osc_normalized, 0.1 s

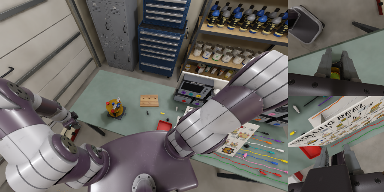R 154 -437 306, 0 -1 -100, -75 -66 1, 37. L 306 342 240, 0 0 -100, 87 50 0, 22. Base. Camera 12 -11 897, 53 -12 -84, -22 -98 0

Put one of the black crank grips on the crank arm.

[0.000, 0.000, 0.000, 0.000, 0.000, 0.000, 0.22, 0.000, 0.000, 0.000, 0.000, 0.000, 0.000, 0.54, -0.054, -0.101, 0.000]
